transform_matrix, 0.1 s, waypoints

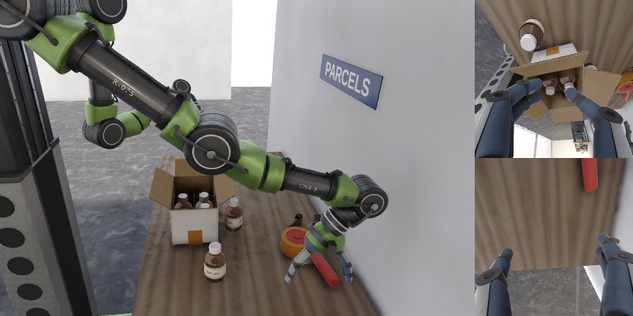R 622 -275 162, 0 0 -100, 100 0 0, 126, tips 0 -75 146, 12 74 147, -12 74 147. L 337 319 238, -7 -41 -91, 95 -32 7, 35, tips 0 27 145, 12 -26 146, -12 -26 146. Base. Camera 342 -813 744, 13 89 -43, 99 -13 3
right matrix: 0.000 1.000 -0.003 0.622 1.000 0.000 0.001 -0.275 0.001 -0.003 -1.000 0.162; gripper: 0.126; thumb: 0.000 -0.075 0.146; index: 0.012 0.074 0.147; middle: -0.012 0.074 0.147
left matrix: 0.316 0.946 -0.074 0.337 0.856 -0.318 -0.408 0.319 -0.410 0.066 -0.910 0.238; gripper: 0.035; thumb: 0.000 0.027 0.145; index: 0.012 -0.026 0.146; middle: -0.012 -0.026 0.146
base: 0.000 0.000 0.000

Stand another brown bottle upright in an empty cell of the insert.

right matrix: 0.000 1.000 -0.001 0.623 1.000 0.000 0.000 -0.275 0.000 -0.001 -1.000 0.162
left matrix: 0.058 0.998 0.032 0.289 0.872 -0.035 -0.489 0.382 -0.486 0.056 -0.872 0.189; gripper: 0.034; thumb: 0.000 0.026 0.144; index: 0.012 -0.026 0.147; middle: -0.012 -0.025 0.147
